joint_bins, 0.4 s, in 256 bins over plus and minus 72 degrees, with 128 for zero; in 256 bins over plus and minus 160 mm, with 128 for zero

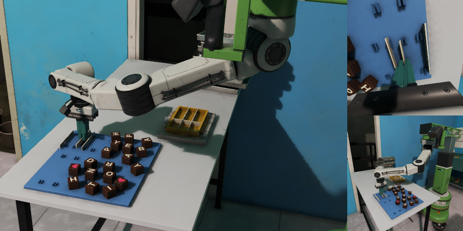R joints -36 73 91 68 -74 -83 58, 894 -26 30, 0 0 -100, 100 -3 0, 2. Torso joints 388. Base. Camera 289 1256 811, 20 -87 -45, -97 -24 4

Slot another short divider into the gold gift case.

128 129 127 129 128 127 128 1 128 128 128 128
